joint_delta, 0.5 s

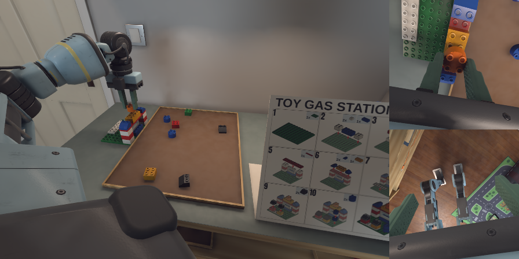R joints 139 39 -79 129 -64 98 -86, 340 -135 178, 0 0 -100, 0 -100 0, 110. L joints 87 98 -44 82 -87 104 29, 343 684 131, -1 -1 -100, 68 -74 0, 30. Torso joints 365. Base. Head 53 34. Camera 182 70 424, 50 66 -57, 80 -60 0

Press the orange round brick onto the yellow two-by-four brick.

L488508476504511466498471 B500500500
